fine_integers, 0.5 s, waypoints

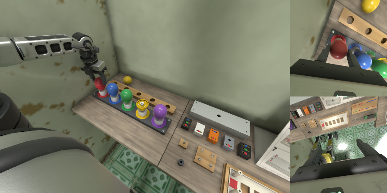R 263 -307 1212, 0 0 -100, 0 -100 0, 110. L 386 514 928, 7 2 -100, 26 -96 0, 52. Base. Head 33 46. Camera 106 43 1317, 59 38 -71, 55 -84 0
26349,-30659,121151,-31404,8,-39,11000,38578,51406,92842,-31020,-4145,-1117,5198,0,0,0,5779,7985

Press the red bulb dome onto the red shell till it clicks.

26481,-30525,121128,-31416,9,-13,11000,38558,51499,90890,-31054,-4142,-1029,4304,-3,-4,-2,5768,7982
